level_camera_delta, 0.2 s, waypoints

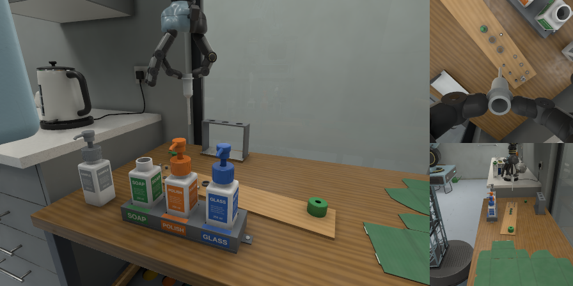R -77 16 610, 0 100 1, -94 1 -33, 24, tips 0 -27 158, 30 95 177, 0 21 161, -30 99 175. Base. Camera 339, 0 32 95, 100 0 0

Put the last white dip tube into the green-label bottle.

R472504446499500500486t500506497i500500500m500489495r500500500 B500500500
